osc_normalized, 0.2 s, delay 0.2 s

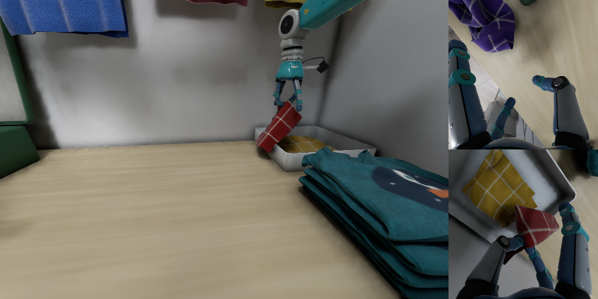R 571 -456 971, -1 -2 -100, 29 96 -2, 0, tips 0 -3 121, 75 0 122, 0 10 121, -75 0 122. L 443 291 971, 1 0 -100, 100 0 1, 44, tips 0 29 123, 96 0 108, 0 -28 123, -96 0 108. Base. Head -25 22. Camera 161 -39 1034, 84 -39 -38, -42 -91 0

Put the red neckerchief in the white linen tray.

[-0.004, -0.002, -0.004, 0.000, 0.000, 0.000, 1.00, 0.000, 0.000, 0.000, 0.000, 0.000, 0.000, 0.000, 0.000, 0.000, 0.000, 0.000, 0.000, 0.000, 0.000, 0.000, 0.000, 0.000, 0.000, 0.30, 0.000, 0.000, 0.000, 0.000, 0.000, 0.000, 0.000, 0.000, 0.000, 0.000, 0.000, 0.000, 0.000, 0.000, 0.000, 0.000, 0.000]
